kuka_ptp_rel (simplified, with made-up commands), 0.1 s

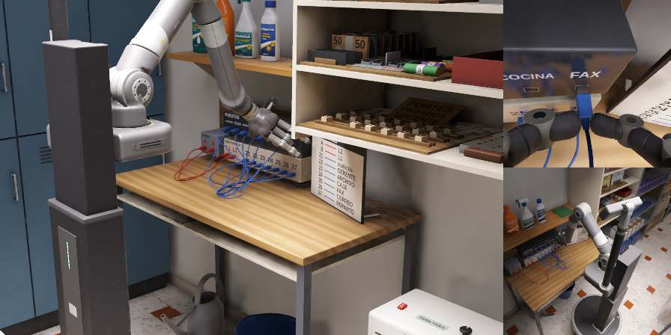R joints -10 37 -5 125 41 -33 77, 675 -27 972, 69 -23 -69, -18 -97 15, 7, tips 0 -18 158, 30 94 177, 0 13 161, -30 96 176. Torso joints 851. Camera -931 -1673 1544, 63 72 -27, 75 -66 0

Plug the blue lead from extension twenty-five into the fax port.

PTP_REL {A1 -0.04, A2 0.09, A3 -0.04, A4 -0.18, A5 0.06, A6 0.10, A7 -0.11}
GRIP(0.0)
